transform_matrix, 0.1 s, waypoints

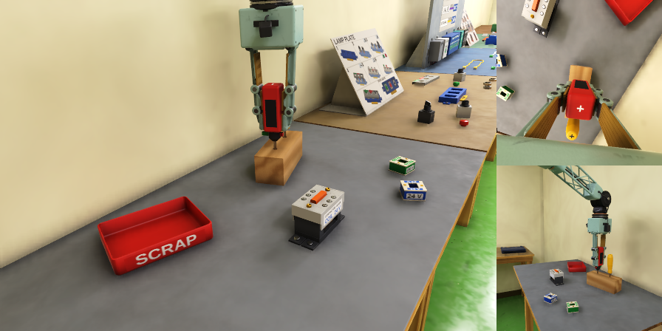R 1045 242 145, 0 0 -100, 95 30 0, 41. Base. Camera 575 903 393, 59 -70 -41, -78 -62 -6
matrix: -0.304 0.953 0.004 1.045 0.953 0.304 0.001 0.242 0.000 0.005 -1.000 0.145; gripper: 0.041
base: 0.000 0.000 0.000

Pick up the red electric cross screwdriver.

matrix: -0.296 0.955 0.001 1.045 0.955 0.296 0.001 0.242 0.000 0.002 -1.000 0.144; gripper: 0.030
